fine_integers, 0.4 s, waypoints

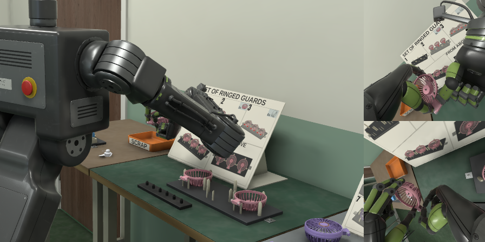R 517 33 168, -6 99 -11, 40 -8 -91, 1, tips 18 35 106, 19 55 108, 6 46 62, -10 43 56, -22 42 51. L 570 38 189, 25 -4 -97, -91 34 -25, 81, tips 8 2 124, 23 -93 127, 6 -95 126, -10 -43 56, -22 -42 51. Base. Camera -819 -929 555, 82 52 -22, 54 -84 3
51703,3283,16814,-16435,-3918,-2642,51,1828,3471,10597,1896,5492,10796,647,4551,6247,-1006,4347,5567,-2190,4201,5112,57007,3769,18883,-16881,24135,-2640,8132,840,209,12439,2302,-9323,12678,645,-9523,12606,-1049,-4336,5569,-2194,-4158,5130,0,0,0

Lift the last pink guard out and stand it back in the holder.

51573,4521,16576,-16259,-4741,-3658,0,2000,4358,10223,2045,4675,10302,649,4554,6239,-1031,4287,5578,-2150,4204,5127,56920,3512,18963,-16999,24060,-2626,6638,2086,-3187,12431,2113,-8008,12780,653,-7523,12414,-1073,-4373,5536,-2117,-4070,5215,13,12,0
